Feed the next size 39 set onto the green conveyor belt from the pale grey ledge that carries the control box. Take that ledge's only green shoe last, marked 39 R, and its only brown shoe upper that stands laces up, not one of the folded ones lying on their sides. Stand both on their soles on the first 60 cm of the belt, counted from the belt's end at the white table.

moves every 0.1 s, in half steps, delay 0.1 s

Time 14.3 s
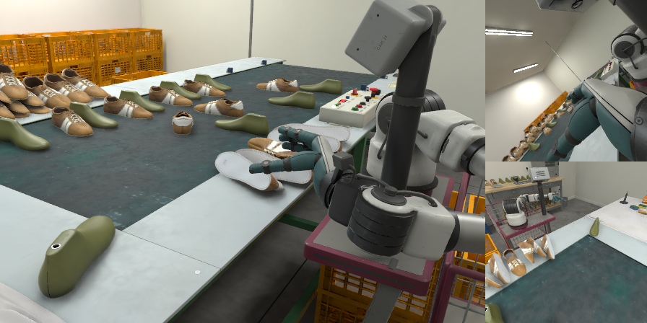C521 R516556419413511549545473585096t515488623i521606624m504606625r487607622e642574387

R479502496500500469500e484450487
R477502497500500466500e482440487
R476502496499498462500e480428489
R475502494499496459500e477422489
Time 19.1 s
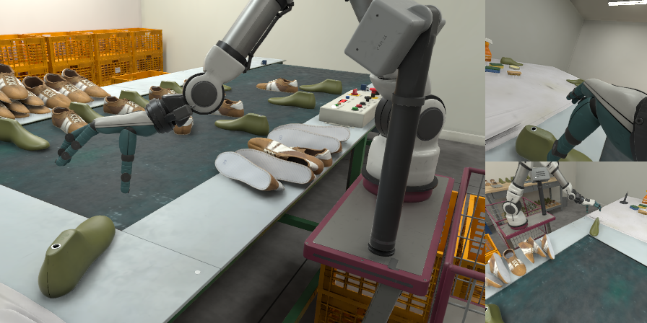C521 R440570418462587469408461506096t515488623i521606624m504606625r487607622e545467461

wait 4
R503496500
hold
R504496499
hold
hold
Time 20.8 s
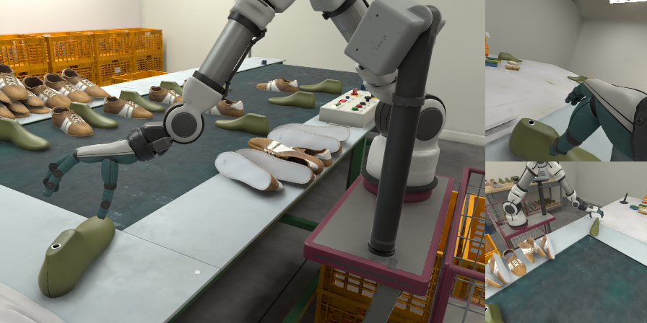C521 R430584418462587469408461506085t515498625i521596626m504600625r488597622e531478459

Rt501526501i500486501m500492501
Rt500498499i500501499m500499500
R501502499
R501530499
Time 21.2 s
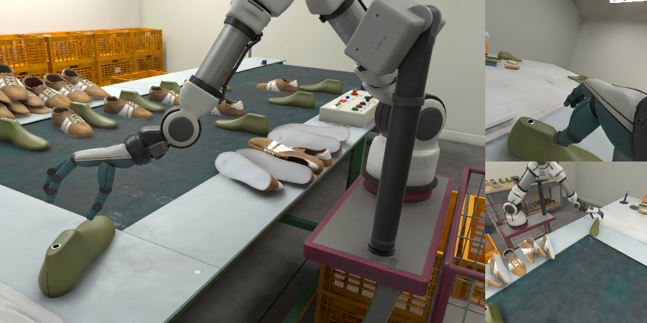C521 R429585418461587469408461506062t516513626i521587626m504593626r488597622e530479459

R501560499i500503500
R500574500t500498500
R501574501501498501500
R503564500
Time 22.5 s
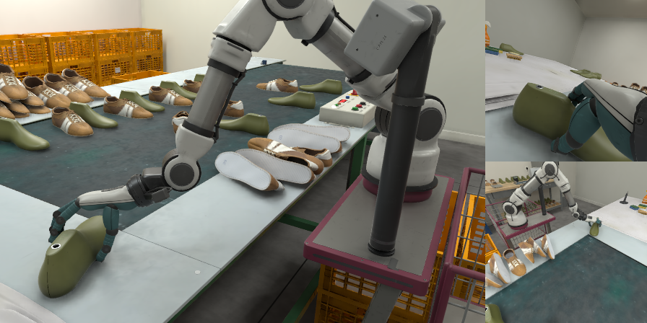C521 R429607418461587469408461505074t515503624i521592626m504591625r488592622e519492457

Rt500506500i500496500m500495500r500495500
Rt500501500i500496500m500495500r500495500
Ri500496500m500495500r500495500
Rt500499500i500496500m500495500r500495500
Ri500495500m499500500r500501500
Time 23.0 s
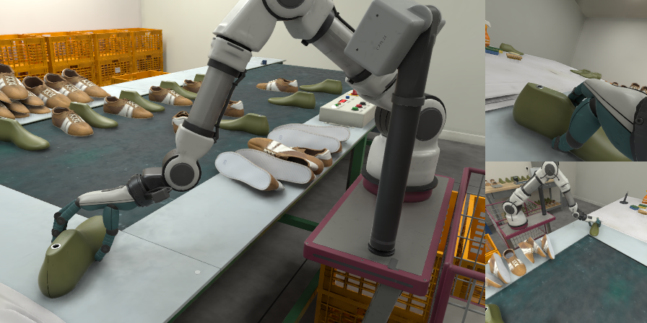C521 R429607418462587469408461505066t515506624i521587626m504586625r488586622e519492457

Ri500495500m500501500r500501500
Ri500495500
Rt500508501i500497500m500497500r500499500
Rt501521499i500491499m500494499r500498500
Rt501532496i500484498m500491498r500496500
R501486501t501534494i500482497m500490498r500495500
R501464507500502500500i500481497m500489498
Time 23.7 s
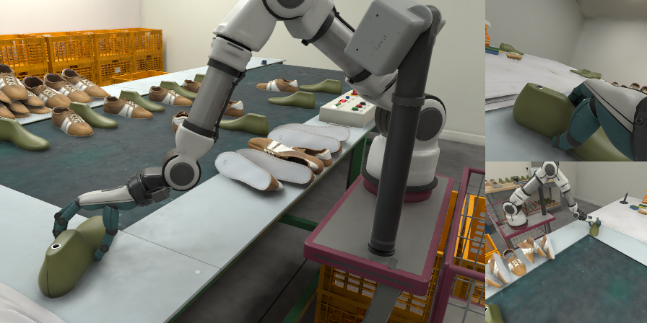C521 R429607418462587469408461505060t516508625i521582625m504584625r488585622e519492457

R503440523499504501500t501533494i500481497m500489498
R506426545500508503500t501534493i500481497m501488498r500495499
R507436572501510501500t499525493i499479495m500489498r500495499
R510450589501512501500t500513496i499489498m500490499r500496500
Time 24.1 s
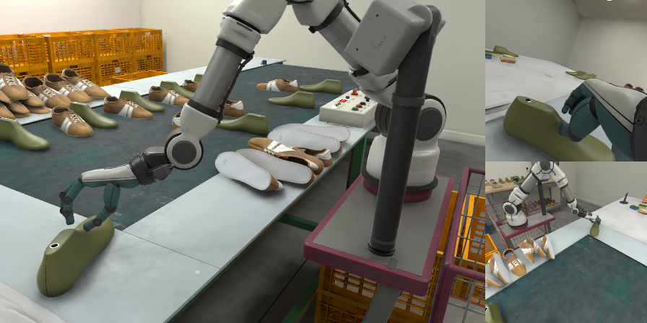C521 R430595425460587470408461509013t517539619i521563623m504571623r488579621e524485460

R510466600500512500500t501508498i500492499m500491499r500496500
R510478583500510500500t498486507i501507505m500500503r500496501
R507490544t498487507i501505504m500500503r500496500
Rt499491505i500502502m500499502r500495500
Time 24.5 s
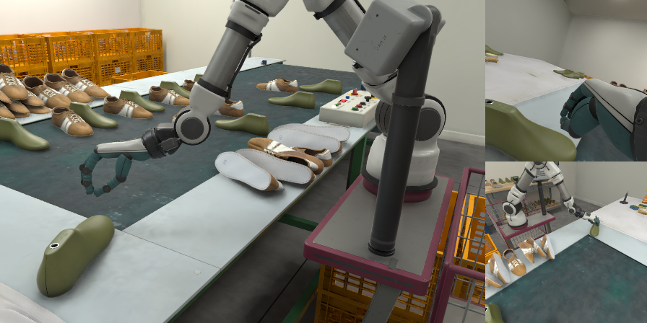C521 R431589443458587473409461515008t516539622i521560624m504564624r488574622e529478469

Rt500501501i500496500m500496500r500495500
Rt500505500i500495500m500495500r500496500
Rt500505500i500495500m500495500r500495500
Rt500504500i500495500m500495500r500495500
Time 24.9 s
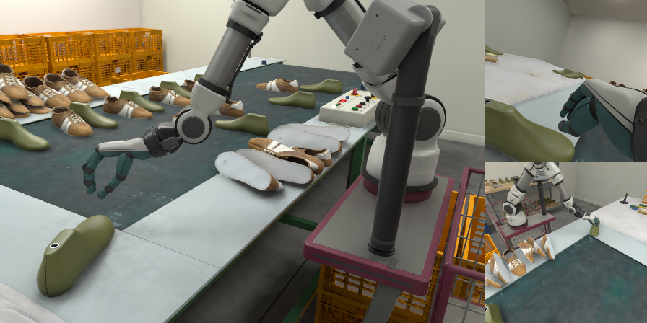C521 R431589443458587474409461516007t515537624i521557626m504560625r488568621e529477469

R503496500t500504500i500495500m500495500r500495500
R500494494499498499500t500490500i500508500m500508500r499500500
R497488475496494496500t500477500i500526500m500521500r500512500
R493484453492492491500t500467500i500532500m500527500r500526500
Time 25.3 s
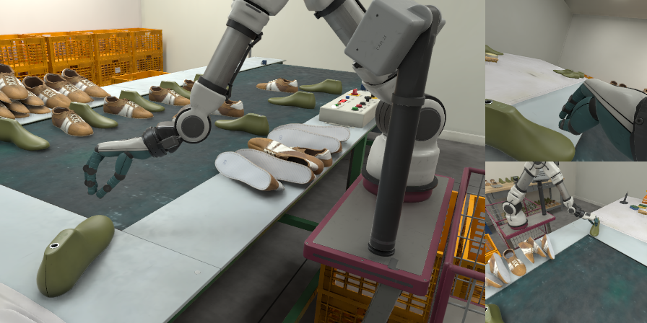C521 R431589443459587473409461515002t515538625i521554626m504557625r487564621e529477470

R490482436489488489500t500468500i500531500m500527501r501525501
R489482432487488487500i500520499m500521499r500518500
R489486432487488487500m500512499r500510499
R490494439490490490500
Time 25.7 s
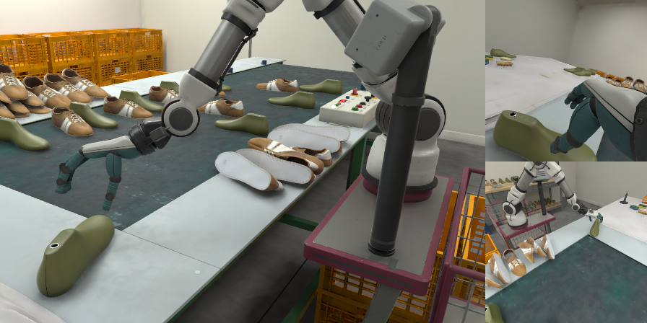C521 R429586429469587463405471510079t515499625i521594626m504593625r488593622e529477471

R492504449493492493500
R494510463496494496500
R499508479
hold
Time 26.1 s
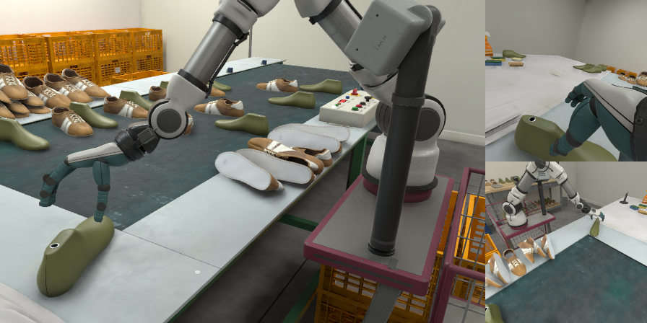C521 R428588419476587457403476506083t515498625i521596625m504595625r487597621e526480471

R503496500499500501500
hold
hold
R501528499
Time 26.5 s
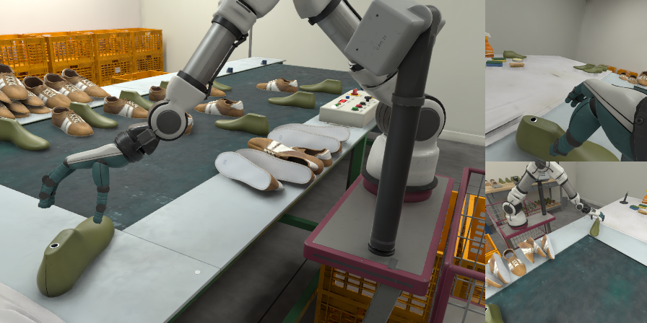C521 R428588419475587457403476506083t515498625i521596625m504595625r487597621e525481471

R501562499
R501578499
R503574497
R501562499
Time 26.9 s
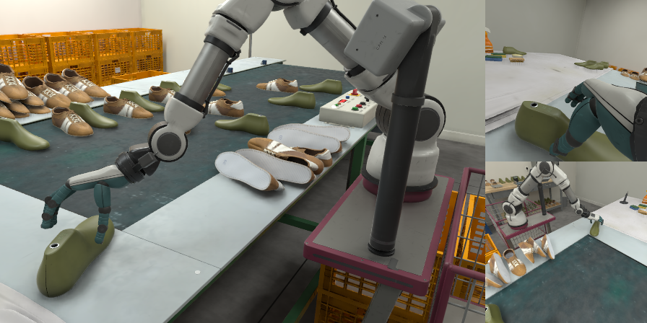C521 R428600419475587457403476506083t515498625i521596625m504595625r488597621e519487470

R501548499
R503522500
R503504500
hold
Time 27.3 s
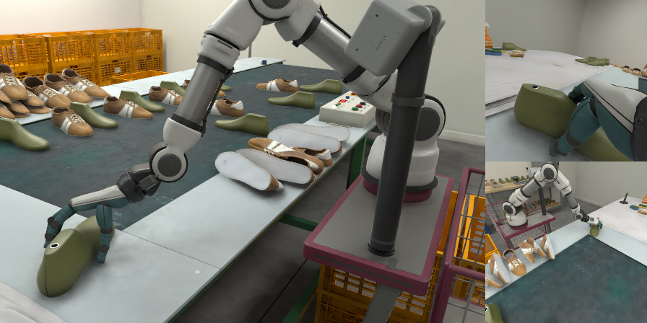C521 R428609419475587457403476506083t515498625i521596625m504595625r488597621e514494469

hold
Rt500504500i500494500m500495500r500494500
hold
Ri500494500m500495500r500494500
Rt500503499i500494500m500495500r500494500
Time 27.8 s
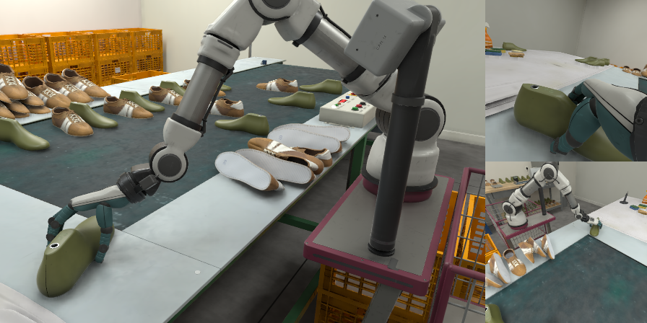C521 R428609419475587457403476506074t515501625i521591625m504591625r488591621e514494469

Rt500503499i500494500m500495500r500494500
Rt500504500i500494500m500495500r500495500
Rt500506500i500494500m500495500r500500501
Rt500502500i500495500m500500501
Rt500509500m500498500r500498500
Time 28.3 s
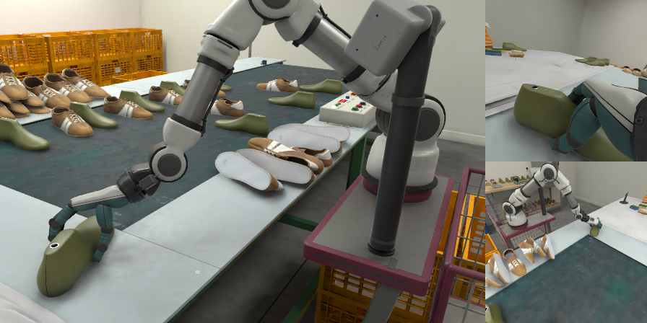C521 R428609419475587457403476506064t515506624i521583625m504586625r487588622e514494469

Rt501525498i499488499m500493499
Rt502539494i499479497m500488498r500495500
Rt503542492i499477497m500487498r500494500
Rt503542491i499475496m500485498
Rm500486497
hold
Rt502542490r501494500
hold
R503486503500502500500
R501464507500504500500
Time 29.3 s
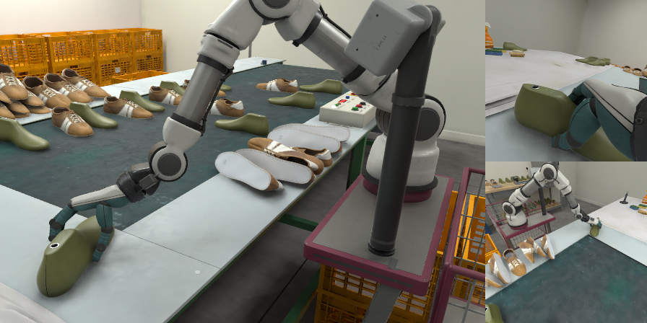C521 R428609419476587457403476506061t516508624i521582625m504585625r488588622e514494470

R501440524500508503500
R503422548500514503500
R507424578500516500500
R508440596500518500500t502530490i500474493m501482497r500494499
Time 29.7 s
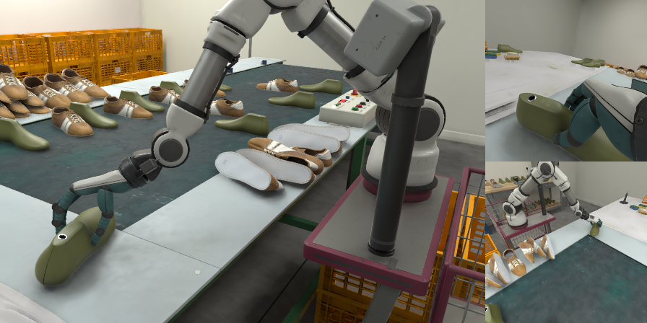C521 R428600423473587458404476511035t516525623i520573625m504577624r488584622e519487471

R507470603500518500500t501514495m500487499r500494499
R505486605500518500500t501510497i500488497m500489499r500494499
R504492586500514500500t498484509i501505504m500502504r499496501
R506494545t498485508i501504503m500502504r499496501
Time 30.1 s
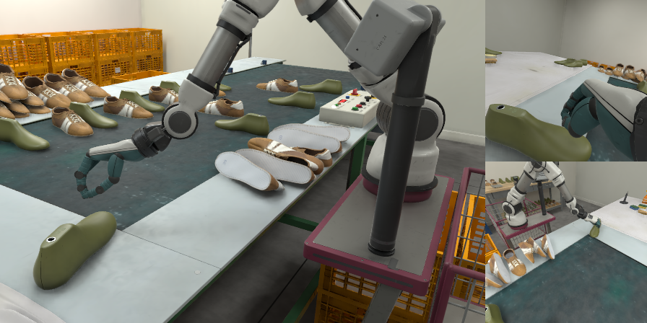C521 R429592442469587461405476522000t517549616i520557622m504561622r488577621e526479479

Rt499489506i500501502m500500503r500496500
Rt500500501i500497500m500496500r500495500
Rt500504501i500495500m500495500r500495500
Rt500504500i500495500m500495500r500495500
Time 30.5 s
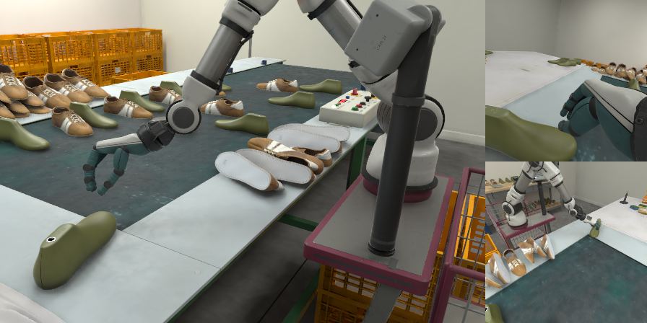C521 R429591450467587462407476526009t515536624i521559625m504561626r488572621e527478481

Rt500504500i500495500m500495500r500495500
Rt500497500i500502500m500503500r500493500
R499498479500498497500t500481500i500518500m500517500r500507500
R496498453497494494500t500469500i500528500m500524500r500516500
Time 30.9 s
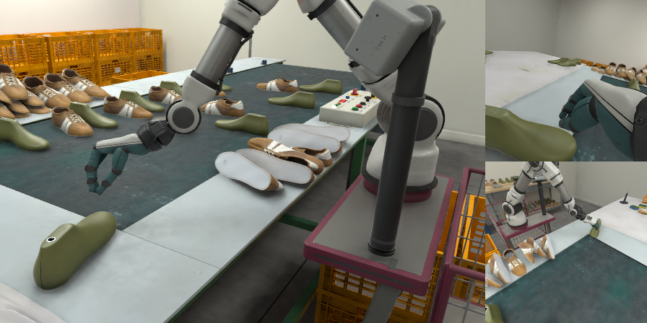C521 R429591450467587463407476526000t515540624i521554625m504556625r487564622e527478481

R490498431497490492500t500463500i500536500m500533500r500526501
R490498425499490490500
R490498422499490490500i500514499m500515499r500516499
R492496429497490492500t500496499
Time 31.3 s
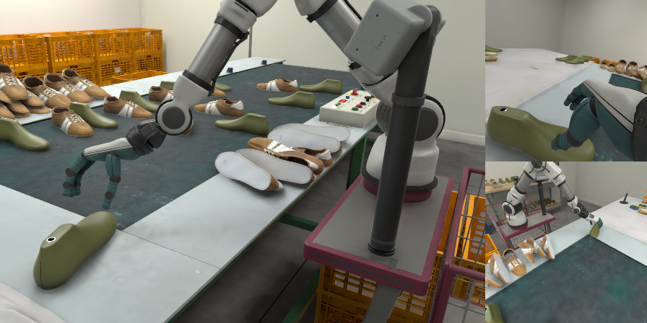C521 R427592438474588460404482521074t515502625i521592626m504590626r487588623e525480477

R492496438499490493500
R494498449497492494500
R499498467
hold
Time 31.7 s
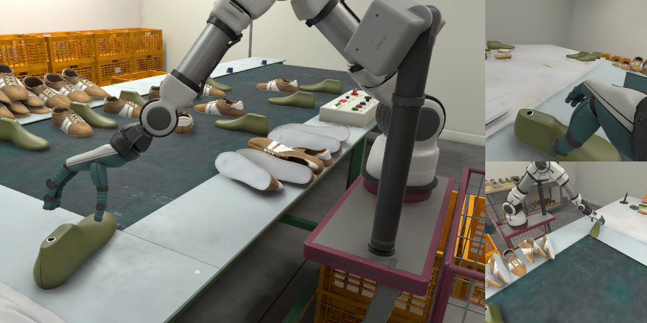C521 R426592425482588457402487515083t515498624i521596625m504596625r487596621e523482472

hold
hold
R500526500
R500556500
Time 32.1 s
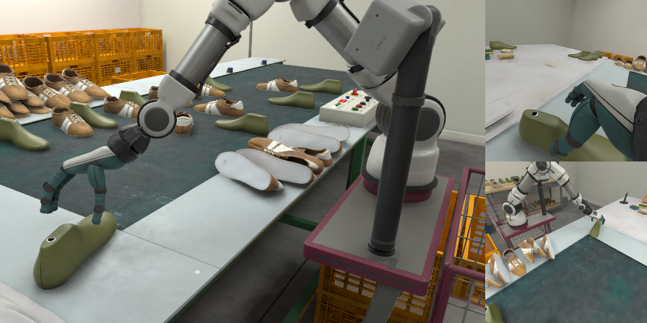C521 R426592423483588456402488515083t515498624i521596625m504596625r487597621e523483471

R501570499
R501566499
R501554499
R503542500
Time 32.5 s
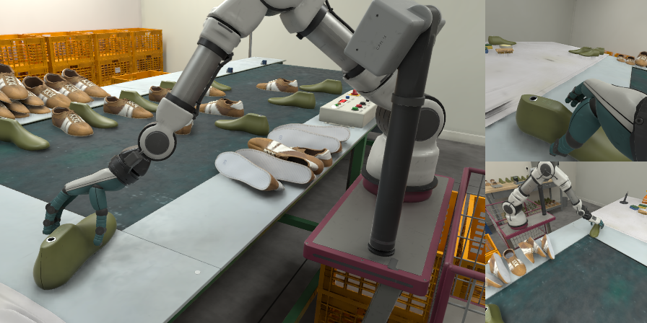C521 R425605423483588456402488515083t515498624i521596625m504596625r487597621e516491471

R503520500
hold
hold
Rt499506500i500494500m500495500r500494500
hold
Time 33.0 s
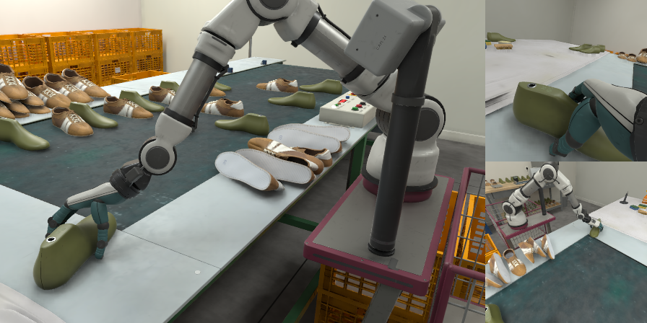C521 R425611423483588456402488515083t516498624i521596625m504596625r487597621e513494471

Rt499506500i500495500m500495500r500495500
Rt500506500i500494500m500495500r500495500
Rt500506500i500494500m500495500r500495500
Rt500506500i500495500m500495500r500495500
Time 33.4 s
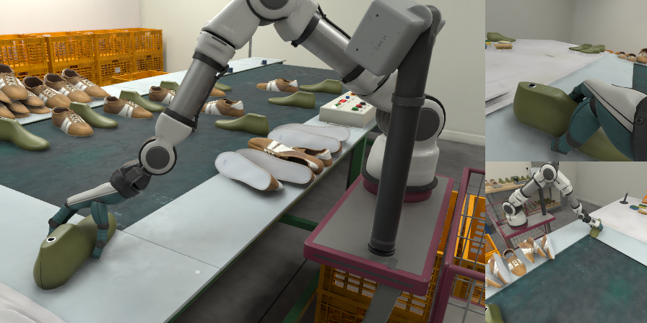C521 R425611423483588456402488515070t515504624i521589625m504589625r487590621e513494471

Rt499500500i500495500m500495500r500500501
Ri500495500m500500501
Rt500509500i500496500m500499500r500499500
Rt501527497i500488499m500494499r500498499
Rt503542492i499479497m500488498r500495499
Rt503544489i499476496m500487498r500493500
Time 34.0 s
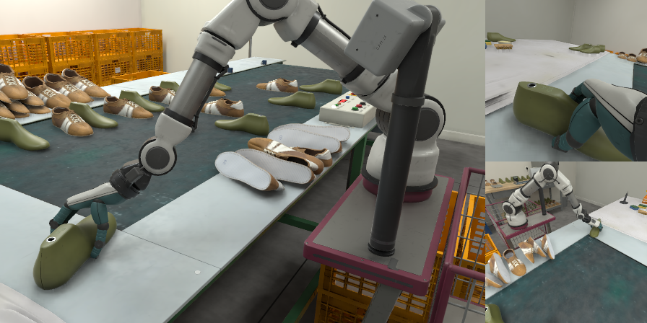C521 R426611423483588456402488515062t516508624i521583625m504585625r487588622e513494471

Rt503545488i499474495m500485497
R500494500r501493500
R500490500
R500482500i500474495r501493500
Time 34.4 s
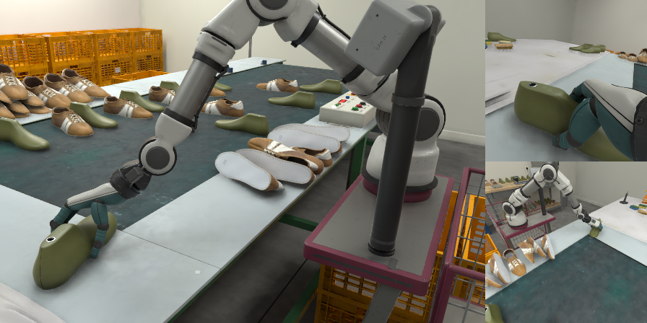C521 R426611423483588456402488514059t516509624i521583625m504585625r487587622e513494471

R500476500
R501470499
R503470500
R503464503
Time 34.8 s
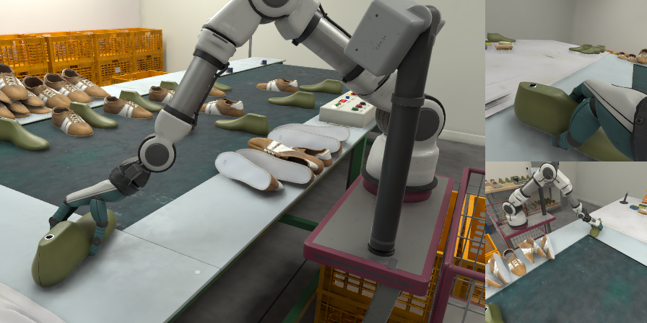C521 R425609423483588456402488515059t515509625i521583625m503585625r487587622e514493471

R501468504
R501478501
R503488500
hold
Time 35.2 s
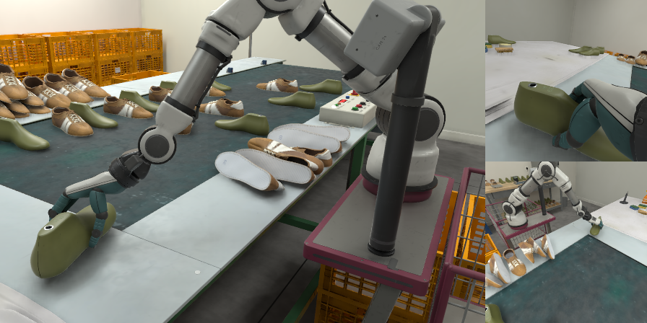C521 R425605423483588456402488515059t515509625i521583625m503585625r487587622e516491471

hold
hold
hold
R503486514503502500500
R504482530503506500500
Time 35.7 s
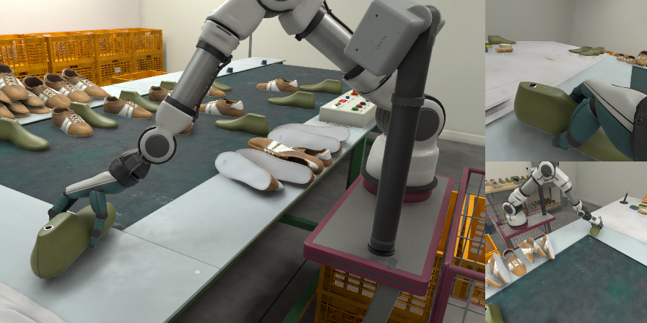C521 R425605423483588456402488515059t515509625i521583625m503585625r487587622e516490471

R506480545500508500500
R506480557500510500500
R508480571500512500500
R508478582500514500500
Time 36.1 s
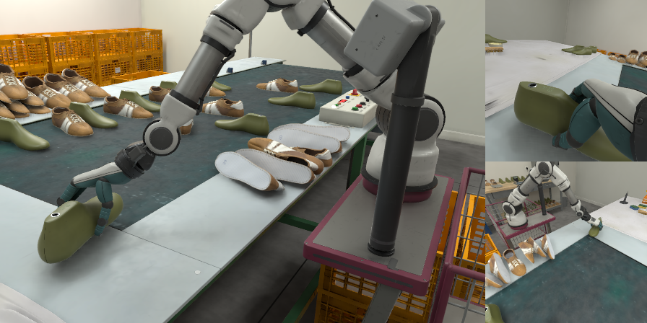C521 R426603433480589458403488521059t515509625i521583625m503585625r487587622e518488474

R508484591500514500500
R508484591500514500500
R510486592500516500500
R510488595501516501500
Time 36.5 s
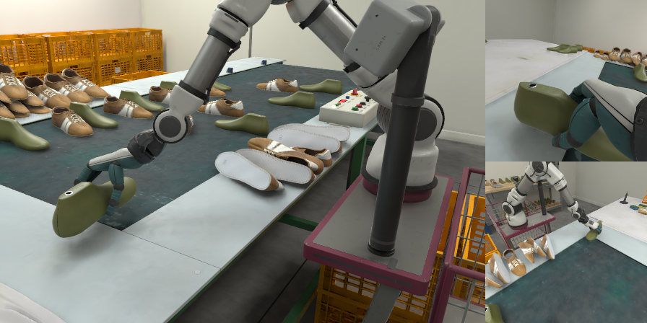C521 R427601452476588460406488531059t515509625i521583625m503585625r487587622e521484482

R508490593501516501500
R508490596500516500500
R510490592500516500500
R510492595500516500500
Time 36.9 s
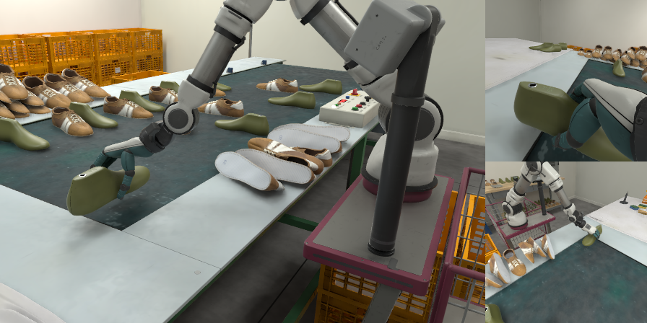C521 R428601471471588463410488542059t515509625i521583625m503585625r487587622e523482490

R510494592500516500500
R508498593503516500500
R508500591503516500500
R508502588500516500500
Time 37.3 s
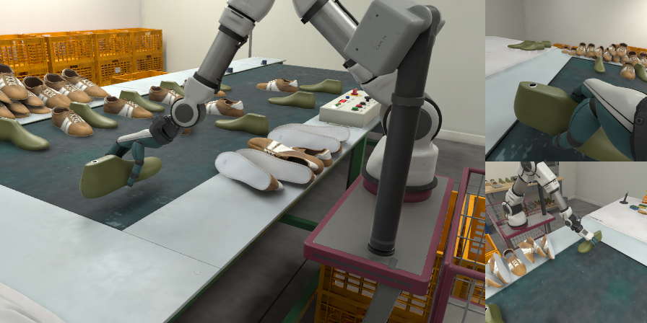C521 R429601491467589467415488552059t515509625i521583625m503585625r487587622e525482498

R508504579500514500500
R507506566500512500500
R504506550501508501500
R506508540501506501500e490514513
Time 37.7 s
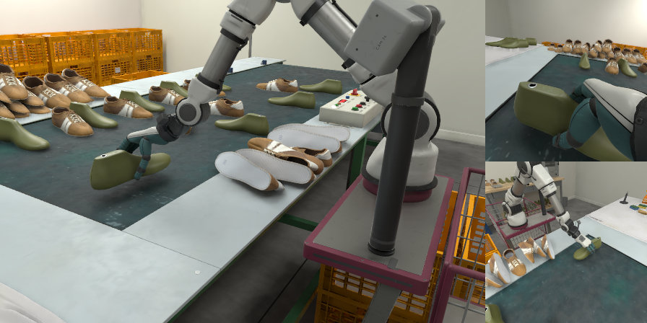C521 R430604505465588470420488559059t515509625i521583625m503585625r487587622e525483505

R504502521
R503496506
hold
hold
hold
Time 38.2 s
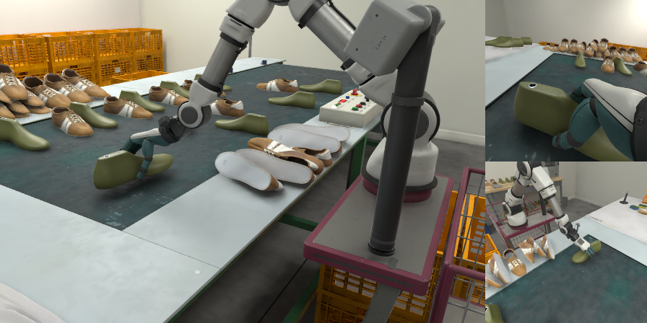C521 R430606511463588471422488561059t515509625i521583625m503585625r487587622e524485507

hold
R501488499
hold
hold
hold
